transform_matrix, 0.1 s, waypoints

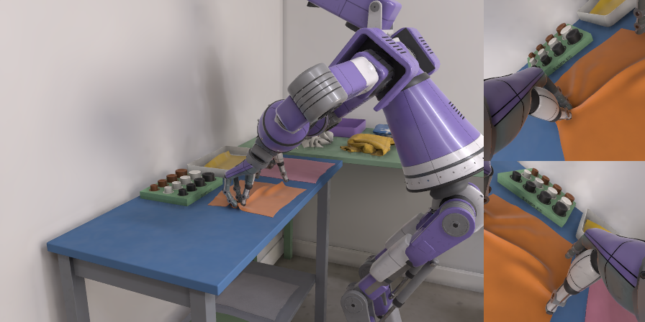R 382 134 36, 0 0 -100, 100 8 1, 60, tips 15 -6 125, 15 94 127, 6 43 74, -10 41 67. L 377 325 17, 0 0 -100, -100 0 0, 2, tips 15 -43 125, 22 -56 127, 4 -64 124, -13 -54 122. Base. Camera -249 1374 484, 49 -83 -27, -86 -50 -2
right matrix: -0.076 0.997 0.005 0.382 0.997 0.076 0.003 0.134 0.003 0.005 -1.000 0.036; gripper: 0.060; thumb: 0.015 -0.006 0.125; index: 0.015 0.094 0.127; middle: 0.006 0.043 0.074; ring: -0.010 0.041 0.067
left matrix: -0.004 -1.000 0.005 0.377 -1.000 0.004 0.002 0.325 -0.002 -0.005 -1.000 0.017; gripper: 0.002; thumb: 0.015 -0.043 0.125; index: 0.022 -0.056 0.127; middle: 0.004 -0.064 0.124; ring: -0.013 -0.054 0.122
base: 0.000 0.000 0.000

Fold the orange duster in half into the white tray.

right matrix: -0.075 0.997 -0.001 0.384 0.997 0.075 0.002 0.134 0.002 -0.001 -1.000 0.035; gripper: 0.051; thumb: 0.015 0.002 0.124; index: 0.015 0.090 0.125; middle: 0.006 0.043 0.075; ring: -0.010 0.041 0.066
left matrix: -0.003 -1.000 -0.001 0.377 -1.000 0.003 0.002 0.325 -0.002 0.001 -1.000 0.015; gripper: 0.000; thumb: 0.016 -0.056 0.120; index: 0.021 -0.045 0.123; middle: 0.004 -0.065 0.125; ring: -0.012 -0.053 0.121
